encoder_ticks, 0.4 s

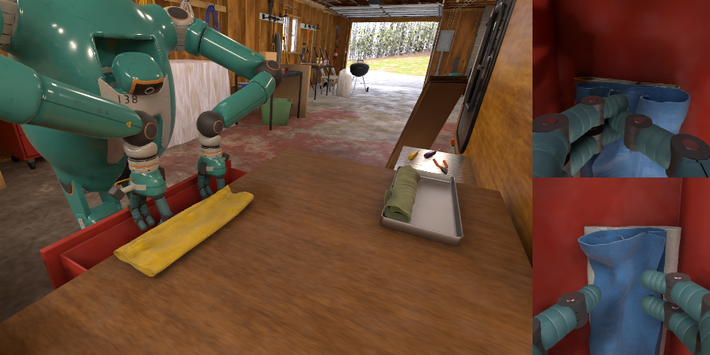R joints 78 48 -101 122 61 -65 -84, 293 -125 748, -1 1 -100, -100 -4 0, 31, tips 0 -25 146, 12 23 146, -12 24 147. L joints 67 41 -95 117 -125 71 100, 277 97 712, -2 0 -100, 100 4 -2, 0, tips 0 -1 142, 12 -3 145, -12 -3 145. Torso joints 481. Base. Camera 810 -473 1138, -47 78 -41, 85 53 3
2930,2591,897,3435,2741,1314,1090,31,0,-25,146,12,23,146,-12,24,147,2811,2517,971,3378,631,2853,3183,0,0,-1,142,12,-3,145,-12,-3,145,481,0,0,2048

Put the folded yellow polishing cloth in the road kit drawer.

2944,2602,905,3454,2758,1304,1091,31,0,-24,146,12,23,146,-12,23,147,2846,2521,1002,3415,666,2893,3199,29,0,24,145,12,-22,147,-12,-23,147,481,0,0,2048
